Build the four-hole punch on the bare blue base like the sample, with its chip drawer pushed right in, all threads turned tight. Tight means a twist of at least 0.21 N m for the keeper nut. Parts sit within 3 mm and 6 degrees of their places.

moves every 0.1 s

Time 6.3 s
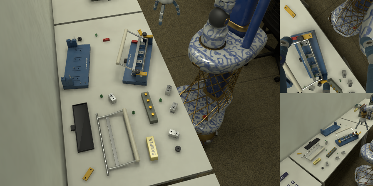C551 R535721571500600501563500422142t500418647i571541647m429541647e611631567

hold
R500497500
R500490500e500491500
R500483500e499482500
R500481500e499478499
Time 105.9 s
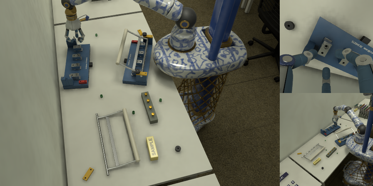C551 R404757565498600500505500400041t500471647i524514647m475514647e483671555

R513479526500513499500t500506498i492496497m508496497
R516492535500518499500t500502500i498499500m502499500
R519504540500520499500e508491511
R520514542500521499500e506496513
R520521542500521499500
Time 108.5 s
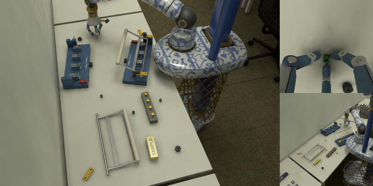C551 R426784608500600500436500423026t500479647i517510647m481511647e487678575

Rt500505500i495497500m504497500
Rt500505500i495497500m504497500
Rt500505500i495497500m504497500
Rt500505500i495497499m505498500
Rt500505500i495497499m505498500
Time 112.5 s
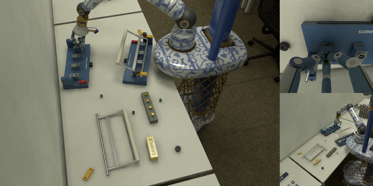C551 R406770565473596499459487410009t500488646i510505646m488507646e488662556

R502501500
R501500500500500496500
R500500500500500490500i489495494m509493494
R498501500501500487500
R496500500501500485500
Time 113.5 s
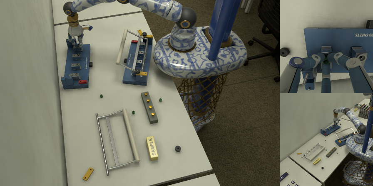C551 R405770565501600501457501410009t500488646i509506646m488507646e480678553

Rt500506497i492495495m508496496
Rt500502499i497498499m503498499
Rt500499500i501500500m499500500
Rt500499500i501501500m499500500
Rt500498500i501501500m498501500
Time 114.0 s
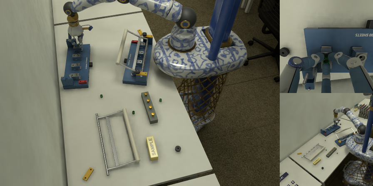C551 R405770565500600501457501409012t500486647i511506647m486507646e480678553

Rt500498500i502501500
Rt500494500i506504500m495503500
Ri507504500
Rm497502500
Rt500498500
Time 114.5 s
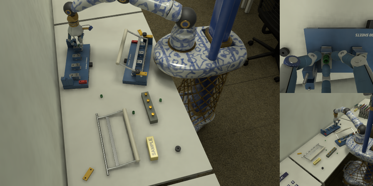C551 R405770565500600501457501409025t500480647i518510647m482510646e480678553

R500499500
R500491500
R500483500
R501481500
R500482500
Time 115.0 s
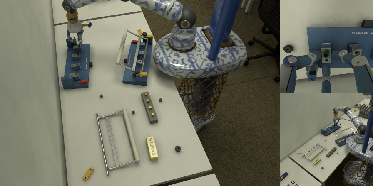C551 R405763565500600501457501410026t500479647i518511647m482510646e481675553

R500488499
hold
R500500500
hold
R502500497t500497500i502501500m498502500
R507499479500497500500t500496500i503502500m496502500
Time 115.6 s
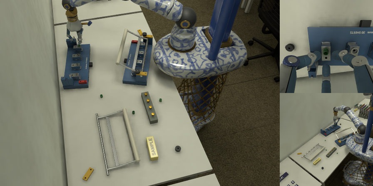C551 R406761565500600501457501410027t500479647i519511647m482510646e482673552

R513498460500493500500m497502500
R518499452500492500500
R520500451500492500500
R521501452500492500500e511481474
R523501452500492499500
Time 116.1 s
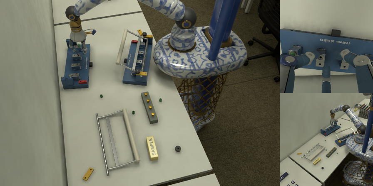C551 R415761540500600501471501404033t500475647i521513647m479512646e487661540

R526501453500492499500
R527502455499492500500
R529502456499492500500
R532502456500492499500
R534502458500491499500
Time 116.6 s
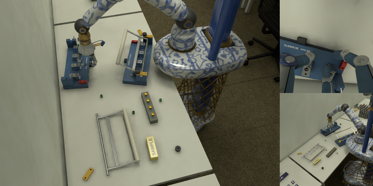C551 R430763514500600501486501401033t500475647i521513647m479512646e495652529

R535501460500491500500
R536501462500492500500
R539502463500491499500
R540502466500491499500
R542502468500491499500
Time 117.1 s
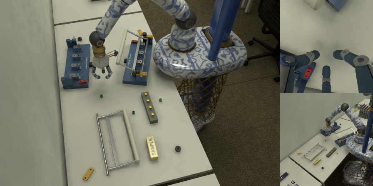C551 R451764493500600501504501400033t500475647i521513647m479512646e504645519

R544502469500491499500
R545502471500490499500
R546502475499490500500
R548502477499490500500
R549502479500490499500
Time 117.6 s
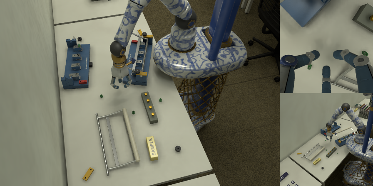C551 R477765478499600500522500403033t500475647i521513647m479512646e515639513

R549502482500490499500
R551502485500489499500
R551502488500489500500
R552504491500489500500
R552506494500489499500
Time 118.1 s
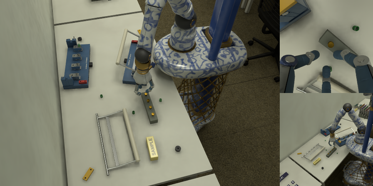C551 R505767469499600500542501409033t500475647i521513647m479512646e527635507

R548509497500490499500
R543513500500490499500
R534518501500492499500
R524520502500495500500
R513513501500497500500
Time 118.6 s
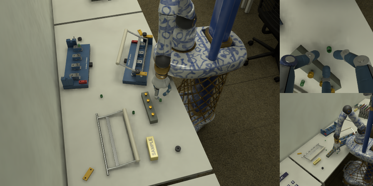C551 R526775469499600500556501417033t500475647i521513647m479512646e534636499

R504504500
R500500501
hold
R500501500
R499510498
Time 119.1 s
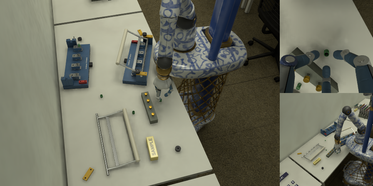C551 R528776469500600500557500418033t500475647i521513647m479512646e534637497

R499519497
R499519498
R500514499
R500507500
hold
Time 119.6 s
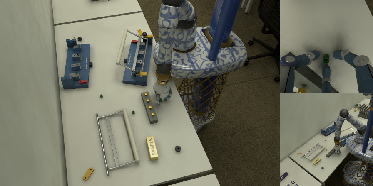C551 R527784468500600501557500418033t500475647i521513647m479512646e533643490

hold
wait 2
Rt500505500i495497500m504498500
hold
Rt500505500i495497500m504498500
Rt500505500i495497499m504497500
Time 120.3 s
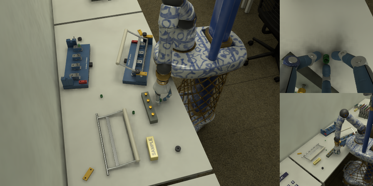C551 R527784468500600500557500418024t500480647i517510647m482511647e533643490

Rt500505500i495497500m504497500
Rt500505500i495497500m504497500
Rt500505500i496497500m505498500
Rt500505500i495497500m505498500
Rt500505500i495497500m505498500
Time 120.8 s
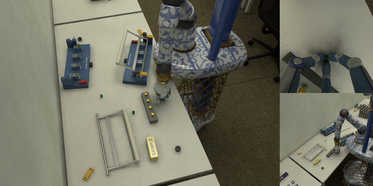C551 R527784468500600500557500418011t500487647i511507647m487508647e533643490

Rt500502499i496498498m503498498
Rt500505496i492495494m507495495
Rt500508495i488493492m511493493
R500497500
R500492500
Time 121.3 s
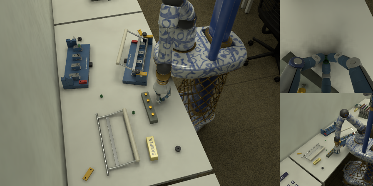C551 R527784468500600500557500418009t500488646i510506646m488507646e533643490

R500488500
R500486500
R500488500
R500494501
hold
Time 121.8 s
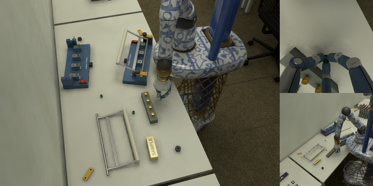C551 R527778468500600500557500418009t500488646i510506646m488506646e534639496

hold
R485483498500504501500e500491513
R470467497500508502500e499483527
R461467499499509502500e497486527
R458475500499510502500
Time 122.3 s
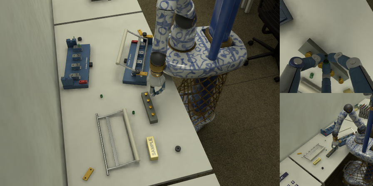C551 R516767468497600500549501413009t500488646i510506646m488506646e533633504

R453482501500511503500
R450490504500512503500
R448496508499512503500
R449498511499511504500
R449498514499511504500
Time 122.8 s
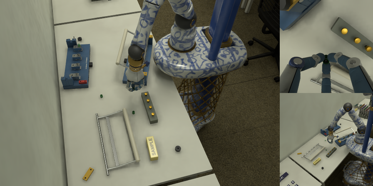C551 R488762471492600500528502404009t500488646i510506646m488506646e525635509

R450499517499511504500
R450499521498512504500
R451499522498511503500
R454499525499510503500
R454499527499510504500
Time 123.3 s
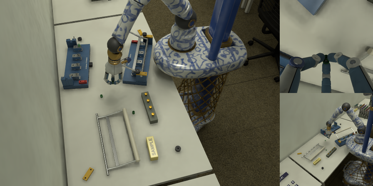C551 R461761483487599499508500400009t500488646i510506646m488506646e515639513

R456499530498510504500
R457499532498510503500
R458499534498510503500
R460498536498510503500
R462498538498510503500
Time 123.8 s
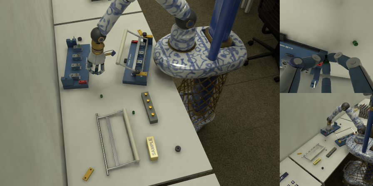C551 R437761501482598499488497401009t500488646i510506646m488506646e504643522

R464499539498510503500
R467499540498509503500
R468499543498509503500
R469499545498509503500
R472499545498509503500
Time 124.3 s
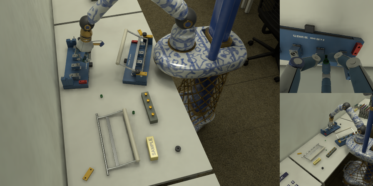C551 R418761524477597499471492405009t500488646i510506646m488506646e496649534

R475500543498508503500
R478503540498507503500i490495494m509493494
R483507532498506502500
R488509525499505502500
R494506513
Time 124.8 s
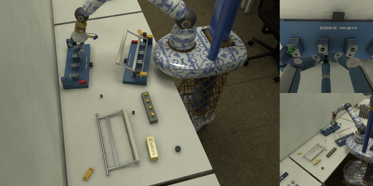C551 R408763544474596498459487410009t500488646i510506646m488506646e491656544

R498502504
R500500500500500500500
hold
hold
R501506500500500501500
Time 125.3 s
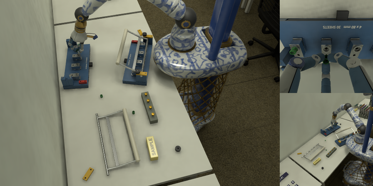C551 R407764545473596498459487410009t500488646i510506646m488506646e490656545

R501512500
R500512500
R500509499
R501506500
R501503500i491494495m510495495
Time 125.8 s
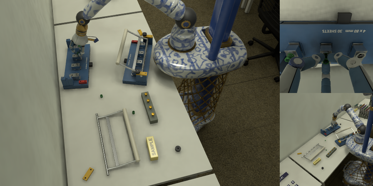C551 R407769545473596498459487410009t500488646i510506646m488506646e489659545

R501502500
R502501500e500500497
R501500500500500495500e497505496
R500499499500500490500e492512496
R498500500501500487500
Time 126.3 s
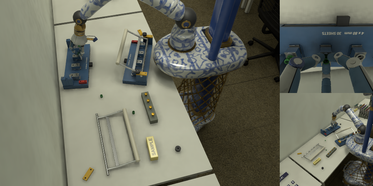C551 R408770545482598499458491410009t500488646i510505646m488506646e487661544

R496501500501500486500
R496501499501500487500
R497501499501500490500
R498500500
R499500500500500499500
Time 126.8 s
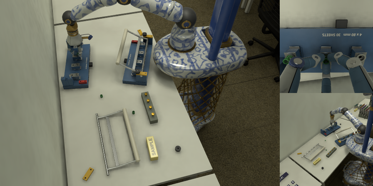C551 R407770545500600500457500410009t500488646i510505646m488506646e481673542

R500499500
hold
Rt500506497i492496496m507495496
Rt500502499i497499499m502498499
Rt500499500i501500500m499500500
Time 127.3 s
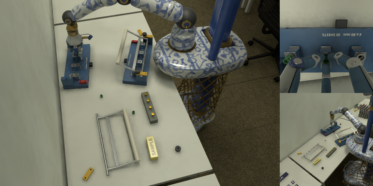C551 R407770545500600500457500410010t500487646i510506647m488507646e481673542

Rt500499500i501500500m499501500
Rt500498500i502501500m499501500
Rt500498500m498501500
Rt500494500i506504500m495503500
hold
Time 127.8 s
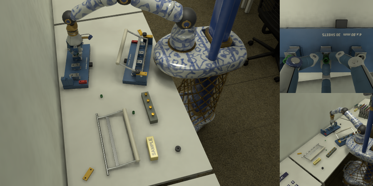C551 R407770545500600500457500410019t500482647i515508647m484509646e481673542

Rm497502500
Rt500498500
R500499500
R500492500
R500483500
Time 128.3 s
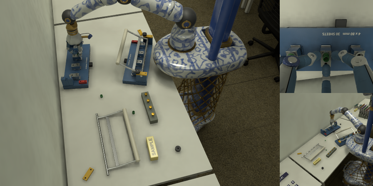C551 R407767545499600500457500410025t500479647i518510647m482510646e481672542

R501480500
R501482500
R500489500
hold
hold
hold
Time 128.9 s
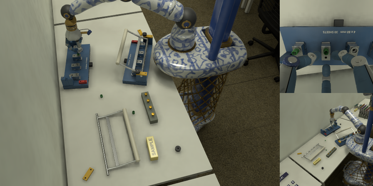C551 R407761545500600500457500410025t500479647i518510647m482510646e483669542

R514500485500494500500t500497500i503502499m497502500
R528500469500487500500t500496500i504502499m496502500
R533500462500485500500i504502500
R534502461500485499500
R533504462500485499500m499501500
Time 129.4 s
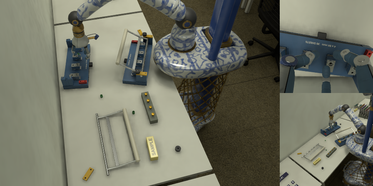C551 R420762529500600500477500403033t500475647i521512646m479512646e490657536

R534504462500485500500
R535504461500485500500
R534504461500485499500
R533504462500485499500
R533504462500485499500
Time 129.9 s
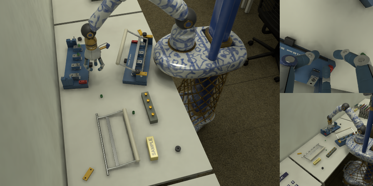C551 R439764508499600500506500400034t500475647i522512647m478513646e498649528

R534504462500485499500
R534504462500485500500
R534504462500485500500
R534504462500485499500
R534505462500485499500
